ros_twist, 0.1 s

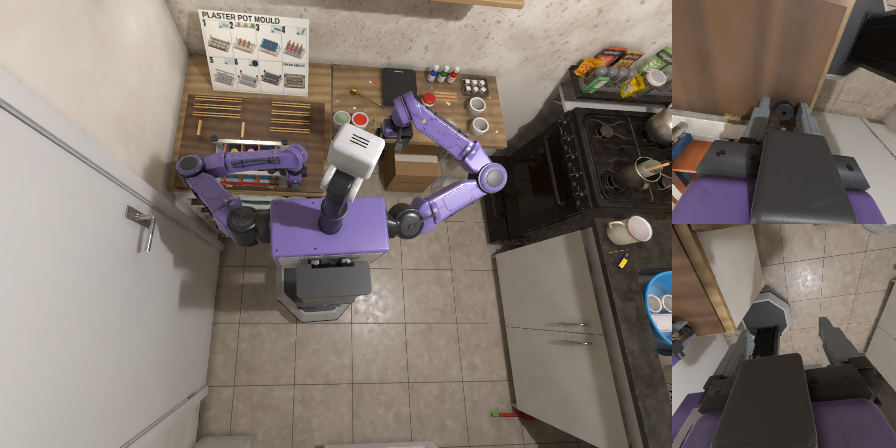R 380 -247 229, 0 0 -100, 0 -100 0, 94. L 330 98 27, 0 0 -100, -100 7 0, 40. Base. Camera -181 78 1193, 26 -11 -96, -7 -99 10

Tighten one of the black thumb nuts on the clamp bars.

right_twist: {linear: {x: 0.000, y: 0.000, z: 0.000}, angular: {x: 0.00, y: 0.00, z: 0.00}}
right_gripper: {position: 0.094}
left_twist: {linear: {x: 0.000, y: 0.000, z: 0.000}, angular: {x: 0.00, y: 0.00, z: 0.00}}
left_gripper: {position: 0.040}
cmd_vel: {linear: {x: 0.000, y: 0.000}, angular: {z: 0.00}}
